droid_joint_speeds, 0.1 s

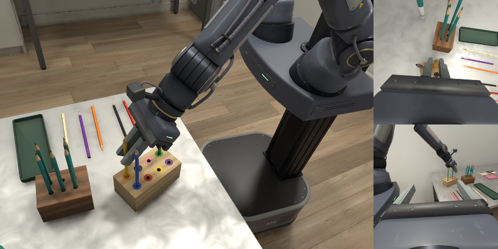R joints 23 34 1 107 62 81 34, 437 -127 256, 8 99 -7, 100 -8 2, 110. L joints -18 49 -42 88 47 12 140, 657 308 134, 60 11 -79, 18 -98 0, 16. Torso joints 538. Camera 711 698 628, -29 -64 -71, -94 31 11

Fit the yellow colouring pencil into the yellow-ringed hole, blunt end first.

[0.00, 0.00, 0.00, 0.00, 0.00, 0.00, 0.00, 0.00, 0.00, 0.00, 0.00, 0.00, 0.00, 0.00, 0.00, 1.00, 0.000]
